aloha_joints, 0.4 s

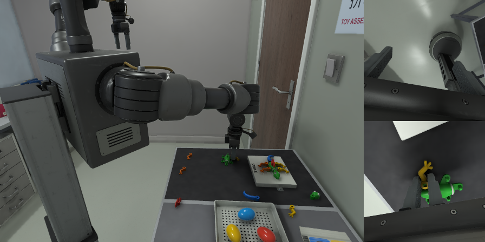R joints 78 9 -103 54 -71 -1 12, 608 -148 17, 0 0 -100, -82 -57 0, 14. L joints -10 147 16 95 -82 55 113, 407 470 532, 0 0 -100, 0 -100 0, 110. Torso joints 887. Base. Camera -149 -655 590, 60 70 -39, 75 -66 -4
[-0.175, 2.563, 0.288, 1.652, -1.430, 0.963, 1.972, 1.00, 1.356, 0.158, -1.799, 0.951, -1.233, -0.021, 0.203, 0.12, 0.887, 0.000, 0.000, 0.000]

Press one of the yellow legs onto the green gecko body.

[-0.177, 2.565, 0.287, 1.648, -1.430, 0.965, 1.969, 1.00, 1.357, 0.159, -1.798, 0.957, -1.235, -0.024, 0.206, 0.26, 0.886, 0.000, 0.000, 0.000]
